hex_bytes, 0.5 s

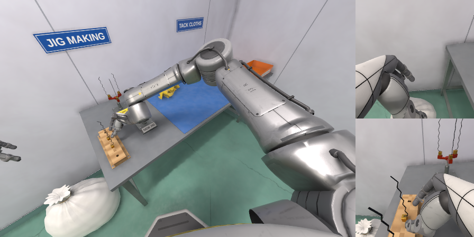R -336 478 379, -56 75 -34, -52 0 86, 20, tips 14 25 134, 16 76 135, 7 47 80, -11 43 71. L -593 391 217, 31 92 26, 84 -13 -53, 49, tips 11 -6 134, 16 -96 136, 7 -47 80, -11 -43 71. Base. Camera 554, 0 71 70, 100 0 0

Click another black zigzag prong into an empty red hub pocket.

7F9804871800800800D5680582C8008017E88008008008008008008008018067FD800800800870800800800800800800800800800800800800800800800
